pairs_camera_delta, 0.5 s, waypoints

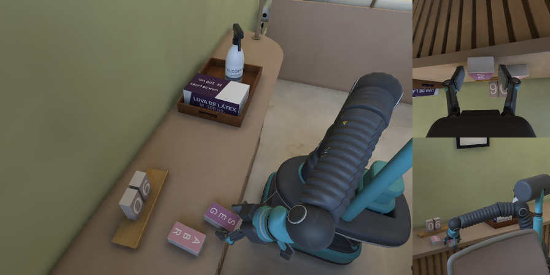R 58 217 595, -53 26 81, -54 63 -56, 70. Camera 611, -1 -67 -74

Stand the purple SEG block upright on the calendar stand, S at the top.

position x=+0 y=+0 z=+0 grip=-39
